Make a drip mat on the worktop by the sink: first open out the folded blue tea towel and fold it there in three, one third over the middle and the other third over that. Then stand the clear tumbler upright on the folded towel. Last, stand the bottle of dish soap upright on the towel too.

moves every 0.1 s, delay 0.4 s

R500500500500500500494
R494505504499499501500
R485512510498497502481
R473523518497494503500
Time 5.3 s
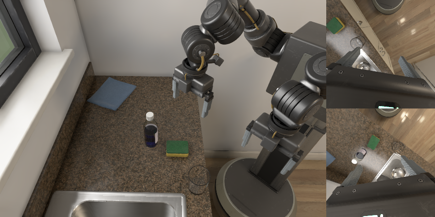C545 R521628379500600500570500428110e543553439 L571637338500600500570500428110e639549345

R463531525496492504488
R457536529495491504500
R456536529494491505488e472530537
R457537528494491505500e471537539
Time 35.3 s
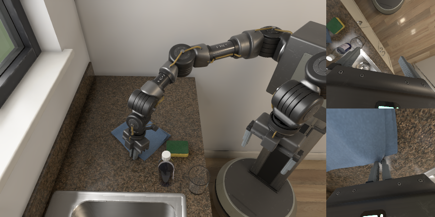C545 R469710383484598487573503432003e517624437 L571637338500600500570500428110e639549345

R496497505
R494488507
R493479508
R493474508
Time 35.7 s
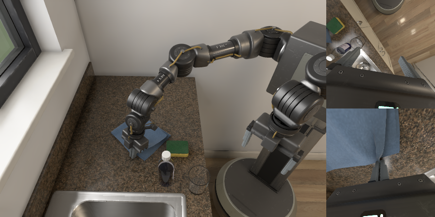C545 R468710384484598486573503432002e517624437 L571637338500600500570500428110e639549345

R495479506
hold
hold
hold
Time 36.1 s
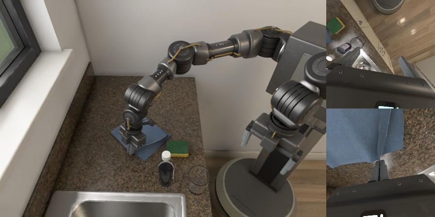C545 R465705387484598486573503432002e516622439 L571637338500600500570500428110e639549345

R500500500
hold
hold
hold
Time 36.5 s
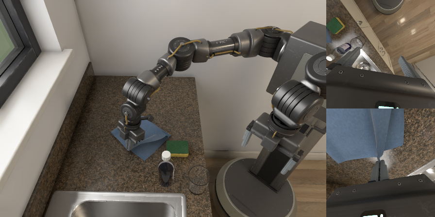C545 R464701388484598487573503432002e516619440 L571637338500600500570500428110e639549345

hold
R493491505500502503500
R485481512499505506500
R476469521498508509500
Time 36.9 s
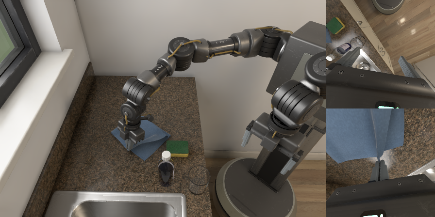C545 R464701388484598487573503432002e516619440 L571637338500600500570500428110e639549345

R471464527498510511500
R467464533499511513500e497480531
R466470536499512513500
R464475539499512513500
R463480542499512513500
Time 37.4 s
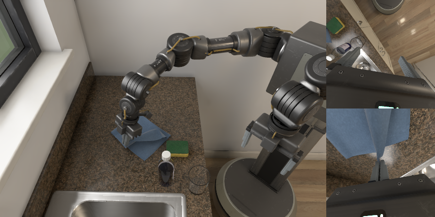C545 R458693393474596487567508426002e514614449 L571637338500600500570500428110e639549345

R464488543499510513500
R465497543498509513500
R466508542497506511500
R467516539496503510500e501514527
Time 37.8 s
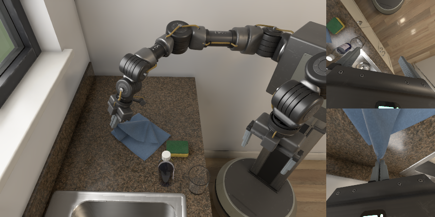C545 R445682406458590490554516418002e514610458 L571637338500600500570500428110e639549345

R467523539495502509500e502516524
R469526537495501509500
R471527535496500508500
R474527532496499507500
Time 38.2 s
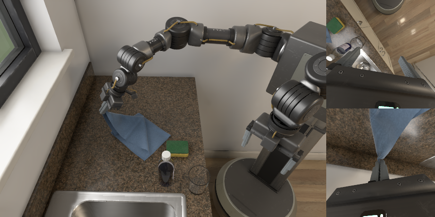C545 R430681424442581493540521411002e514614472 L571637338500600500570500428110e639549345

R477526527497499505500
R480526524497500504500
R482525520498500503500
R484525519498500503500
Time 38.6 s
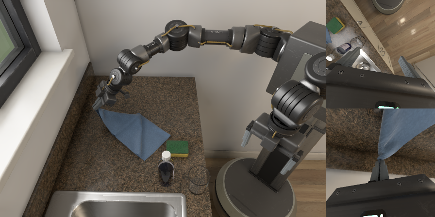C545 R419690437434575490537520409002e514620477 L571637338500600500570500428110e639549345

R486522516
R490516512500500502520
R494508507
R497501504e502509489
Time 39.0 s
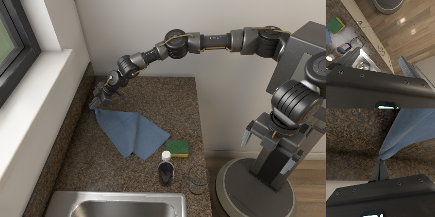C545 R410700447430570486536518409002e515630475 L571637338500600500570500428110e639549345

hold
hold
R500500500
hold
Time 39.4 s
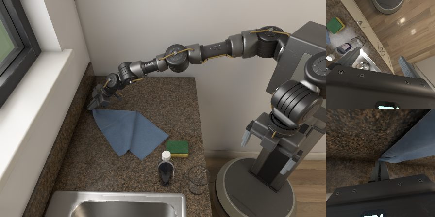C545 R405707453429569485536518409009e516641464 L571637338500600500570500428110e639549345

hold
hold
hold
hold
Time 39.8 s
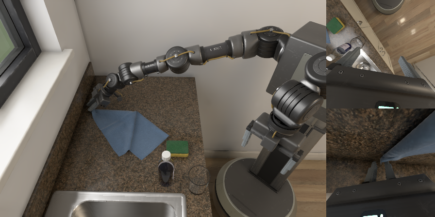C545 R405707453429569486536519409022e516641463 L571637338500600500570500428110e639549345

R500493502499501501500e499495506
R500488502e498490513
R502483502500500500500e498489521
R508480497501497498500
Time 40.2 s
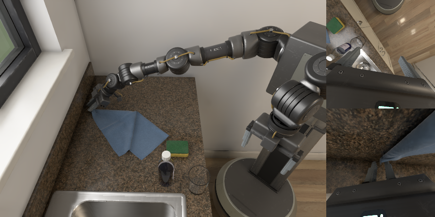C545 R405707453429569486536519409022e516642463 L571637338500600500570500428110e639549345

R516475488501494496500
R526475476501491494500
R539483460502488491500
R547491450503485489500
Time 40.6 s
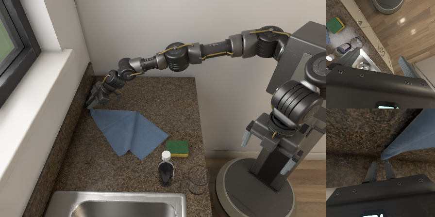C545 R405703453428568486535519408022e516639467 L571637338500600500570500428110e639549345

R550494445503483488500
R551497445503483488500
R551500446504484488500
R550502447505485488503
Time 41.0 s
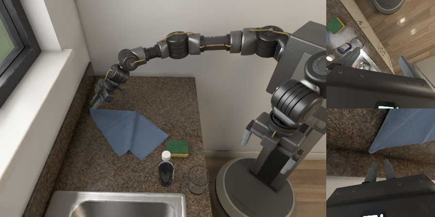C545 R417695443437575479549517414022e516633482 L571637338500600500570500428110e639549345

R550505446505484488500
R550508446505485488500
R550511446506485489500
R549513446506485489500
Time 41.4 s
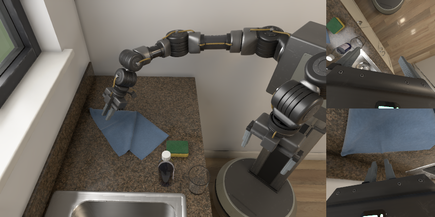C545 R436694422454584472568513428022e516631482 L571637338500600500570500428110e639549345

R548513448507486490500
R543511453506487491503
R536509462505490493500
R524506476504493495500e503497472
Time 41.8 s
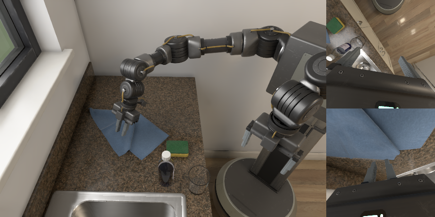C545 R456697402473592471583507445025e514630469 L571637338500600500570500428110e639549345

R512503489e501496486
hold
hold
hold
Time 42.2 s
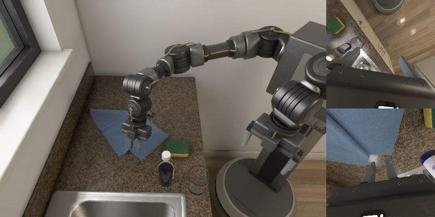C545 R472701384488596475591501459028e515631452 L571637338500600500570500428110e639549345

R499506500499500499500
R498513500499499498500
R498519501499499497500
R497519501499499497500
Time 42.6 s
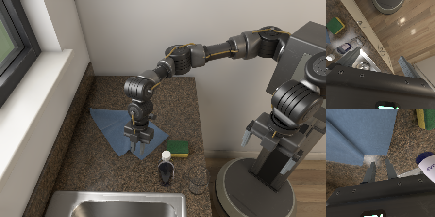C545 R474702383490597476592500461028e515630448 L571637338500600500570500428110e639549345

R498516501
R499511500
R500506500
R501503501500500500497
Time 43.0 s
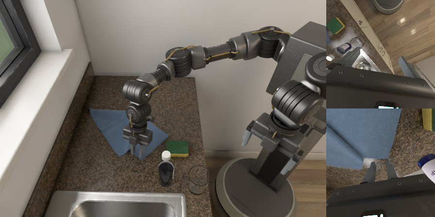C545 R473707383493597475592497462028e516632447 L571637338500600500570500428110e639549345

hold
hold
hold
hold
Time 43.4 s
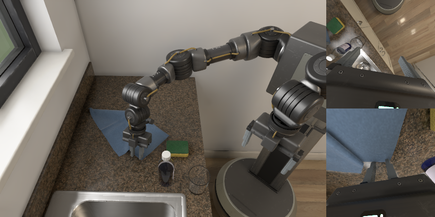C545 R473710383494596475593496462028e516634445 L571637338500600500570500428110e639549345

hold
R501503500500500500506
R502503499500500500513
R504503499
R505503498
R503503499501501500500
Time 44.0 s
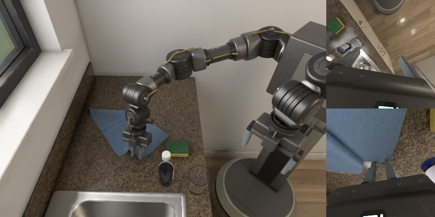C545 R473710383493596474593496462025e516634446 L571637338500600500570500428110e639549345

hold
R501503500
hold
hold
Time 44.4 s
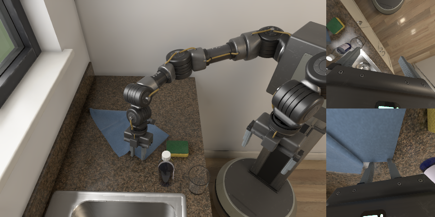C545 R474710383493596474593497462038e516635446 L571637338500600500570500428110e639549345

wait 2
R502503500500500500507
R504503499500500501514
R505503498501500501500
R504503499501500501509
R504503498
R504503499
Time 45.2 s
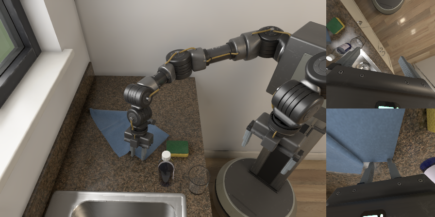C545 R474710383492596475592498462043e516635447 L571637338500600500570500428110e639549345

R504502499
hold
hold
hold
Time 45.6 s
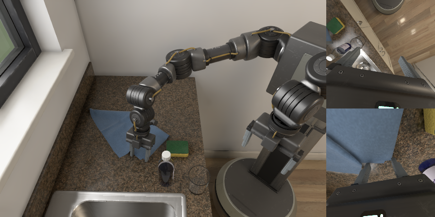C545 R475710382490596476592500462059e516635448 L571637338500600500570500428110e639549345

R501496500
R502490500500498500495
R503487499501489500500
R506489499501478500491
R509492498502467499500
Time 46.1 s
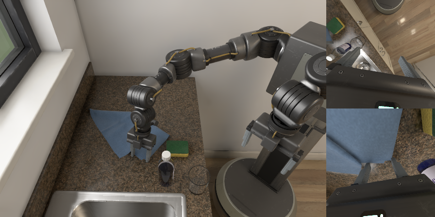C545 R476710382490597476592500462059e516636448 L571637338500600500570500428110e639549345

R511496498502460500495e499479483
R511497497502457500500e502473479
R510498499502457501496e503477477
R510498498501459501500e505484475
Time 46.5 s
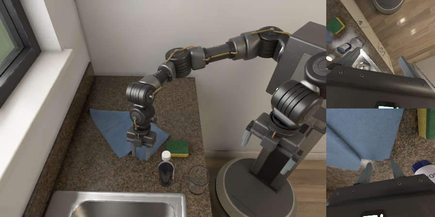C545 R478706382495597475598500481050e516632446 L571637338500600500570500428110e639549345

R509498499501461501497e506486474
R507499500501467501500
R506499500501474501500
R504499500501486500500
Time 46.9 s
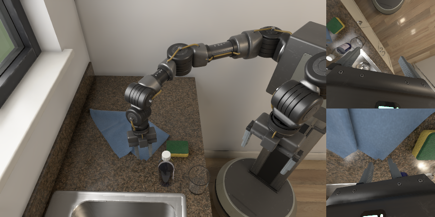C545 R482705381508597479593500537041e517623437 L571637338500600500570500428110e639549345

hold
hold
R500500500500500500500
hold
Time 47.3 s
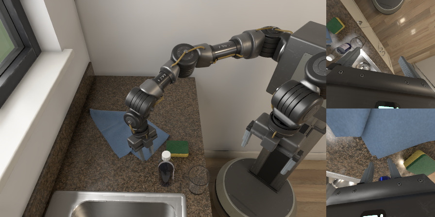C545 R484705381515598485571500570038e519620431 L571637338500600500570500428110e639549345

hold
R499508500501500499497
R498515500502499498500
R499517499
R499513498501500500465
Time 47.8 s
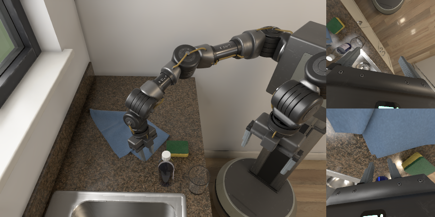C545 R485705381516598486568500573038e520620429 L571637338500600500570500428110e639549345

R501508501
R502503503
R503502504
R502502504
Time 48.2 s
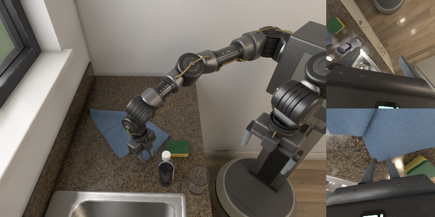C545 R484710380518598488567497574028e523624422 L571637338500600500570500428110e639549345

R502502503
R503502503
R504502504
R504500504
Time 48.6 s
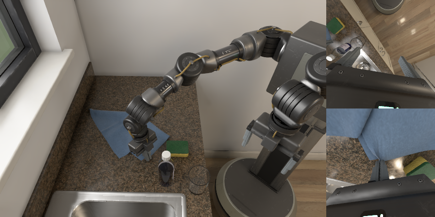C545 R485710381517598488568497574002e522625425 L571637338500600500570500428110e639549345

R504492506
R505483507
R505476508e490478523
R506476508e493478520
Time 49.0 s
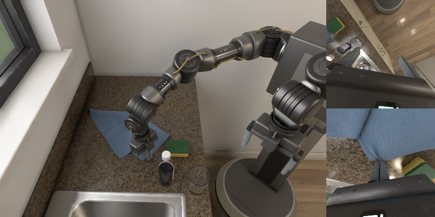C545 R486710383517598488568497574002e520624429 L571637338500600500570500428110e639549345

R505483506e495483514
hold
hold
hold
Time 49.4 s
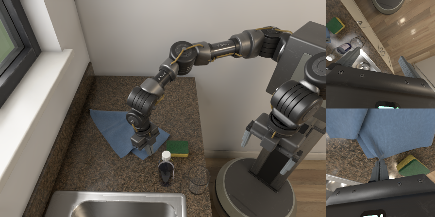C545 R488704385517598488568497574002e518620435 L571638338500600500570500428110e639549345

hold
hold
hold
R508491506503499500500
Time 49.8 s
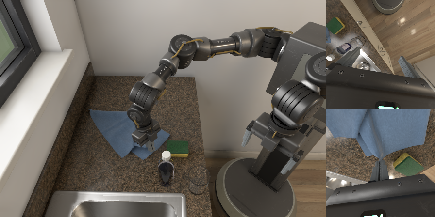C545 R489701386517598488568497574002e517615438 L571637338500600500570500428110e639549345

R515481513506499500500e498477512
R524470523509499500500e499464517
R530466533512499499500e501458519
R533468542513499499500e502461522
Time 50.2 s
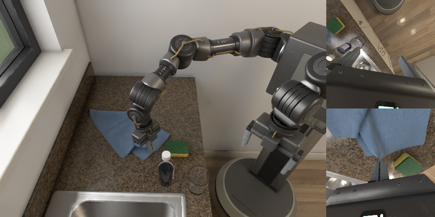C545 R489701386517598488568497574002e517615438 L571637338500600500570500428110e639549345

R533474547514499499500e504463523
R533484550513499499500e502475527
R532494549511499499500e499492531
R531506547507500499500e497504536
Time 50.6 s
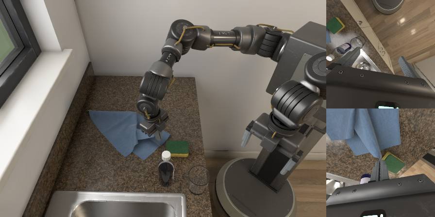C545 R500688398517598503566486574002e516600447 L571637338500600500570500428110e639549345

R531517545504500499500
R531525543
R530528540
R528529536
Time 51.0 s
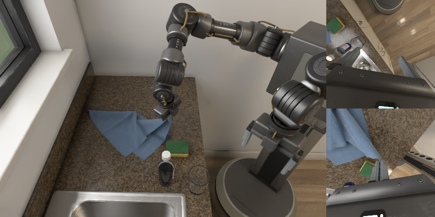C545 R511685415517597517566476572002e517594456 L571637338500600500570500428110e639549345

R525529531
R521528527
R517527523
R514523519
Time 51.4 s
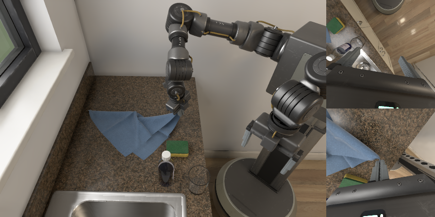C545 R524696434517597519566475571002e515602475 L571637338500600500570500428110e639549345

R511517514500500500522
R507509509
R504503505
hold
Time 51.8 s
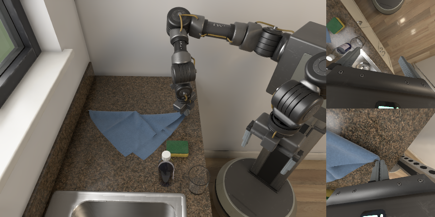C545 R531706444518597519566474571002e516609483 L571637338500600500570500428110e639549345

R501499500
Re500496497
hold
hold
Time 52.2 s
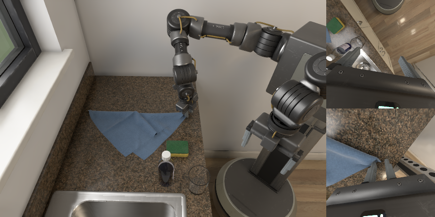C545 R533709446518597519565474571024e516611485 L571637338500600500570500428110e639549345

hold
hold
R506491502
R510482501
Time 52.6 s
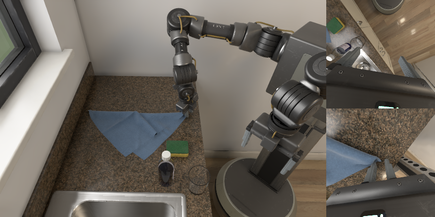C545 R533709446518597519565474571024e516609484 L571637338500600500570500428110e639549345

R504476495500497501500
R490477486500494503500
R469483473500490505500
R451491463499487506500e495488464
R442495458498485506500e496488458
R440496457498485506500
